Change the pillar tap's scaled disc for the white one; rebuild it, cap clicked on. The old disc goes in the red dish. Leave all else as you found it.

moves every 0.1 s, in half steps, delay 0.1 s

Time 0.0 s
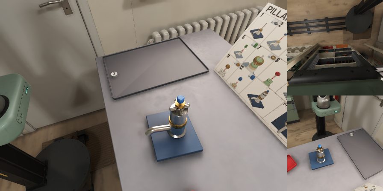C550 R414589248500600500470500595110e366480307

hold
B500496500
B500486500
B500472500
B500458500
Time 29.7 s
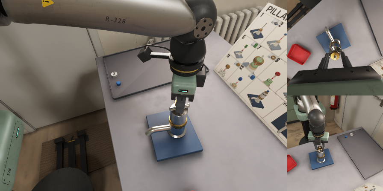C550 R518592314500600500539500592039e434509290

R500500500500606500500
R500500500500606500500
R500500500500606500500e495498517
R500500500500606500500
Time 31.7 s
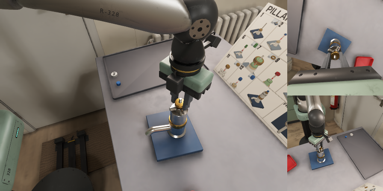C550 R518592314500600500576500435026e432509301

R500500500500404500500
R500500500500396500500
R500500500500394500500
R500500500500394500500e505498468
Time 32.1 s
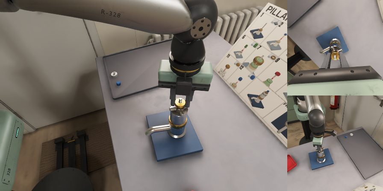C550 R518592314500600500600500502026e432509297

R500500500500394500500
R500500500502394501500
R500500500502394501500
R500500500500394500500
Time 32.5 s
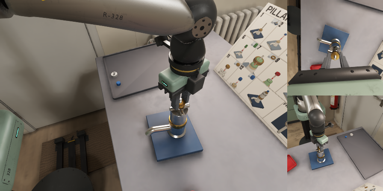C550 R517592314500600500568500574026e434509290

R502500501500394500500
R502500501500394500500
R502500501500392500500
R502500501500392500500
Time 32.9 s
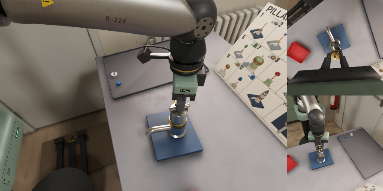C550 R517592314500600500493500600026e435509286

R502500501500394500500
R502500501500394500500
R502500501500394500500e508510471
R501500502500394500500
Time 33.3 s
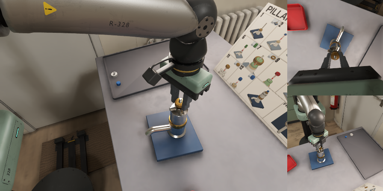C550 R517592314500600500422500563026e437511280

R501500502500394500500
R501500502500394500500
R499500502502394501500
R499500502500394500500
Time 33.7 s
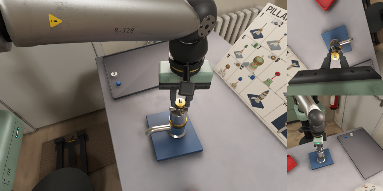C550 R518592314500600500401500487026e438513275

R499500502500394500500
R499500502500394500500
R499500502500396500500e512520474
R499500502499416502500
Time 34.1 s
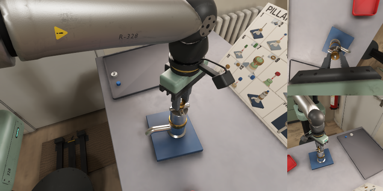C550 R518592314501600500441500419026e440516270

R499500502499440502500
R499500502500468500500
hold
hold
